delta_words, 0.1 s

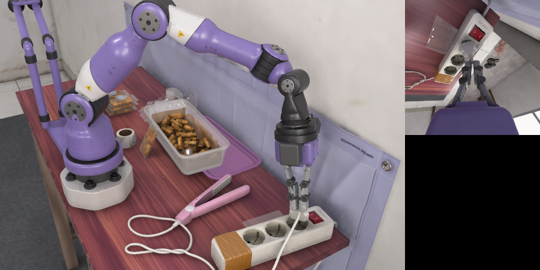R 164 469 546, 10 96 -26, 88 -21 -43, 3. Camera 565, 0 52 85, 100 0 0

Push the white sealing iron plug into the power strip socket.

R left 1 up 3 near 3 tipnear 9 cw 7 tipleft 5 close 3
